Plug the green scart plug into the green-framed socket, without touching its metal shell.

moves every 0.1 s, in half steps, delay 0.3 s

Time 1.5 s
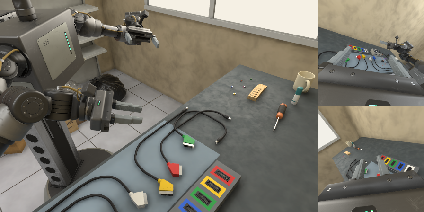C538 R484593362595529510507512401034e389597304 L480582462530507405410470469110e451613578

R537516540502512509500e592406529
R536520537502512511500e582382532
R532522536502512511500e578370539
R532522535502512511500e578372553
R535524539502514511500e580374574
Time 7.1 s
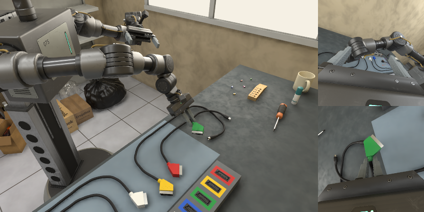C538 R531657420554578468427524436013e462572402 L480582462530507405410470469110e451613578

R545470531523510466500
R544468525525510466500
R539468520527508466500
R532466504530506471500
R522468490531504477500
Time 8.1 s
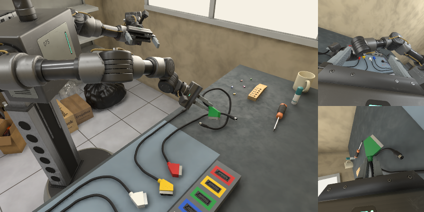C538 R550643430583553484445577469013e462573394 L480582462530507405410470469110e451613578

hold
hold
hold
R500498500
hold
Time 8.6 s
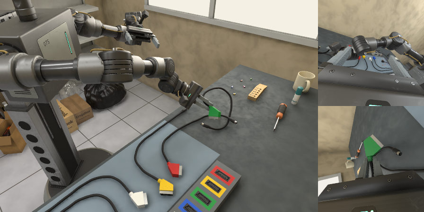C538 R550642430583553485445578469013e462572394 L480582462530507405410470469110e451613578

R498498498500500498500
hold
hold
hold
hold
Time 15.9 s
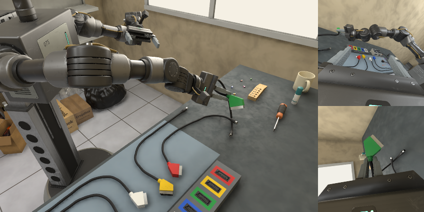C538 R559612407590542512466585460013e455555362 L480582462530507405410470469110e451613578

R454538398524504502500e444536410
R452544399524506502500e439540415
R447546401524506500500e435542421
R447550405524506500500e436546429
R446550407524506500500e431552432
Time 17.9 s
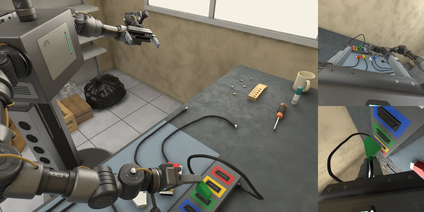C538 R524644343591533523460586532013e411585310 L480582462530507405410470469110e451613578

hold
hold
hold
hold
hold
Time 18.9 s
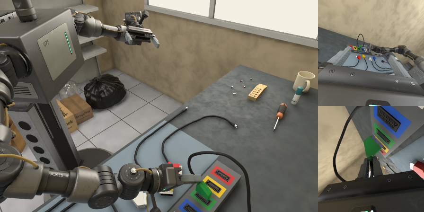C538 R524644343591533523460586532013e411585310 L480582462530507405410470469110e451613578

hold
hold
hold
hold
hold
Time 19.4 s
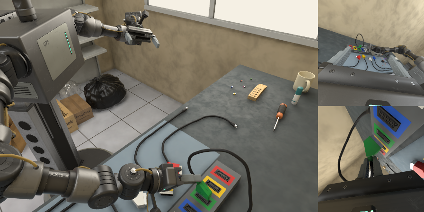C538 R524644343591533523460586532013e411585310 L480582462530507405410470469110e451613578

hold
hold
hold
hold
hold
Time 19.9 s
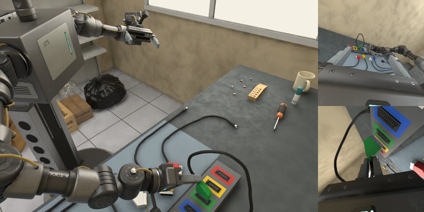C538 R524644343591533523460586532013e411585310 L480582462530507405410470469110e451613578

hold
hold
hold
R500500500
R500508500
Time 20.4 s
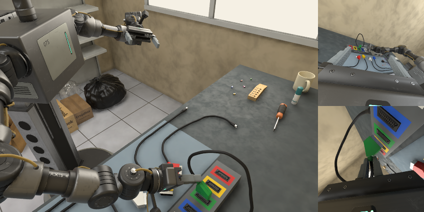C538 R524644343591533523460586532013e411585310 L480582462530507405410470469110e451613578

R500516500500498498500
R500518500
R502516500
R502512502
R500512502e511500506
R500512500e509500506
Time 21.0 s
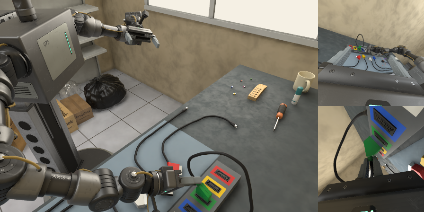C538 R524646343591533524461586532013e411587310 L480582462530507405410470469110e451613578

R500514498e507504505
R500512500500500502500e504508503
hold
hold
hold
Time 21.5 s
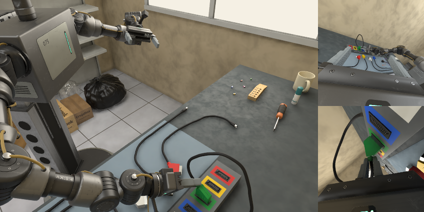C538 R524649343592532524461587532013e413588312 L480582462530507405410470469110e450613578

hold
R500516498504500503500
R503524496505500505500
R503530494505500507500
R503532494505500507500
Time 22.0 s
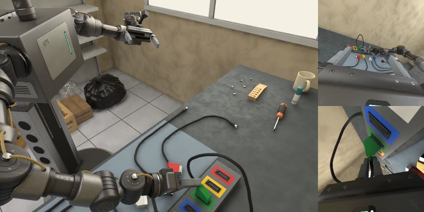C538 R524649343591533524461586531013e413588312 L480582462530507405410470469110e450613578

R503534494
R503532494
R503518496499502506500
R500504498495502503500
R500498500493502503500
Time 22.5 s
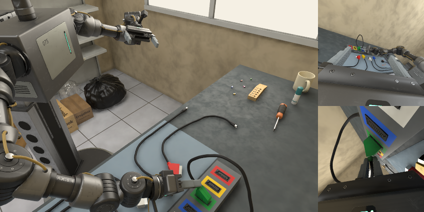C538 R525651343591532526461585534013e414590312 L479581463530507405410470469110e450613578

R500494500
hold
hold
R500498500
R500500498500500500526
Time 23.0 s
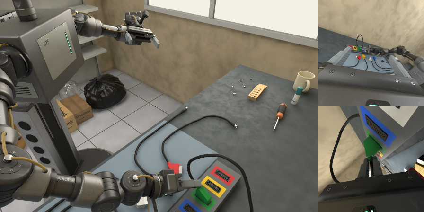C538 R525651343591534524460586532013e413589312 L480582462530507405410470469110e451613578

R500502498
hold
R498502500500500500500
hold
R488496498
R476490496
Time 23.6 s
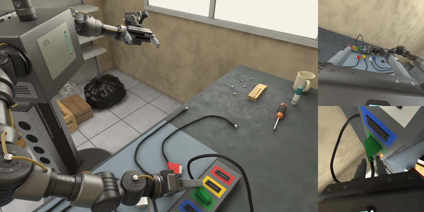C538 R525651343591534524460586532035e413589312 L480582462530507405410470469110e451613578

R457478490
R444466485
R438446482
R442430485e433458469
R455422490e440456474
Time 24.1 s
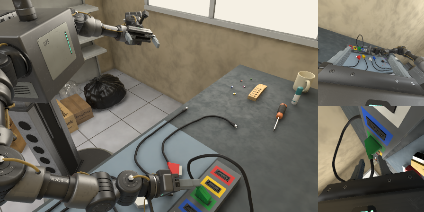C538 R521649342591534524460586532039e409588309 L480582462530507405410470469110e450613578

R469426494e447460480
R484452497
hold
hold
hold
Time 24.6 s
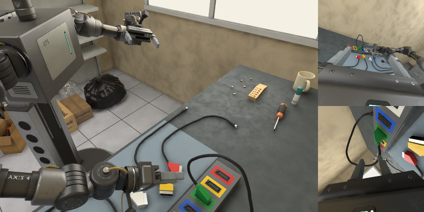C538 R508633339591534524460586532039e394578302 L480582462530507405410470469110e451613578

hold
hold
L522516492504494503460
L548532483507488505460
R500500500 L577552470513480508460
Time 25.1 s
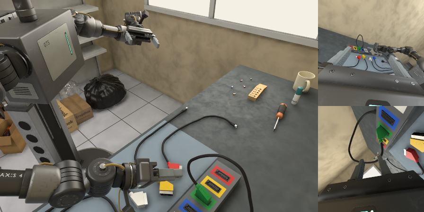C538 R508631338591534524460586532039e392577302 L480582462530507405410470469110e451613578

L594562465516476511460
L601570462518472514460
L600572464518472514460
L598574465518472512460
L598576465520470512464
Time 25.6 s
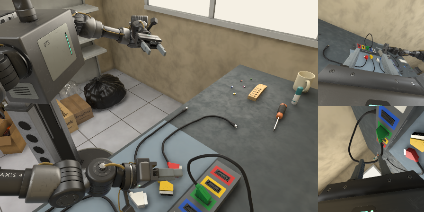C538 R507631338591534524460586532039e392577302 L493590457540515410415468457064e456615570

L598578467520470512500
L596580467520470514500
L595584471522470514500
L591584472522468514500
L588586474524466513500
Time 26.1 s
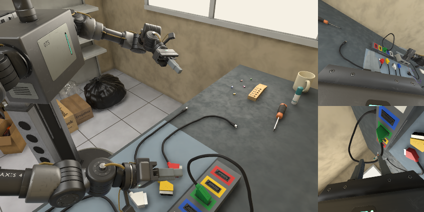C538 R507631338591534524460586532039e392577302 L519610448558535426433469433000e463617554

L584590475524466513500
L579592480524466513500
L572594483524466515500
L565594488526466515500
L554592492526466515500
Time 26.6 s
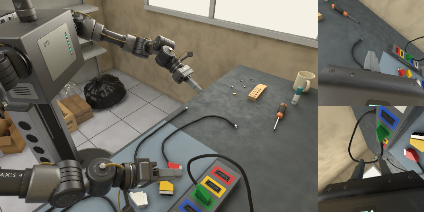C538 R507631338591534524460586532039e392577302 L540631441568554451456477413000e469616534

L545592496524466513500
L535590498524466513500
L524570504521472510500
L511552504515480507500
L505540505
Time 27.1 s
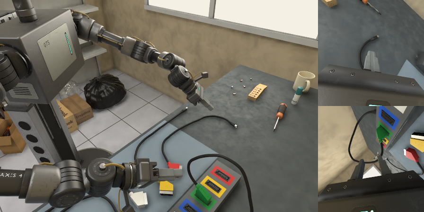C538 R507631338591534524460586532039e392577302 L555654438570569483484492402000e471611510

L501542504
L500532508
L497518514
L491506527
L480502541
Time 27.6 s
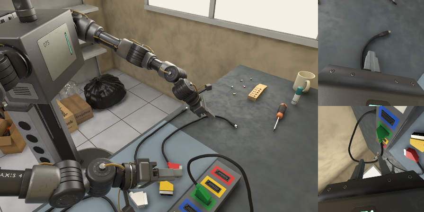C538 R507631338591534524460586532039e392577302 L557666439568573497496500400000e468609495

L476500551
L479498549
L489490528
L495474505
L487446493e499498504
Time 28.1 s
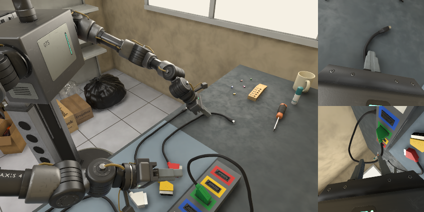C538 R507631338591534524460586532039e392577302 L553668447568573497495500400000e469614505

L469424494500500500540
L444410504
L428412513
L428426513
L439448509
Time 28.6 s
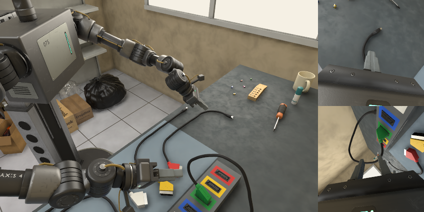C538 R508631338591534524460586532039e392577302 L549657449568573496495499400000e469616511

L463472503
hold
hold
hold
hold
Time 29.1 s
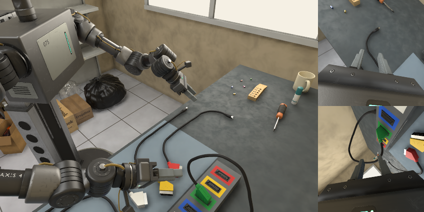C538 R507631338591534524460586532039e392577302 L535643451568573496495499400040e462626508

hold
hold
hold
hold
hold
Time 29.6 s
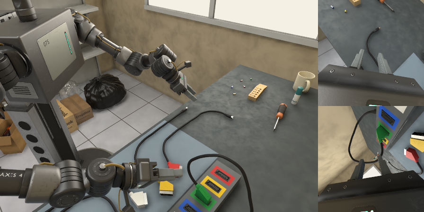C538 R507631338591534524460586532039e392577302 L535643451568573497496500400040e462626507

hold
hold
hold
hold
hold
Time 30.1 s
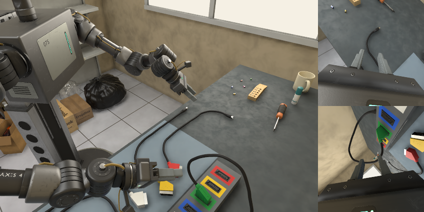C538 R507631338591534524460586532039e392577302 L535643451568573497496500400040e462626507

hold
hold
hold
hold
hold
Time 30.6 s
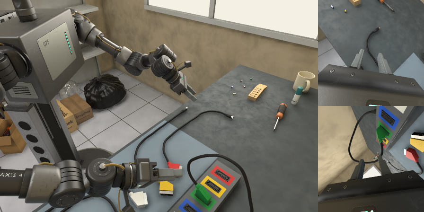C538 R507631338591534524460586532039e392577302 L535643451568573497496500400040e462626507

done
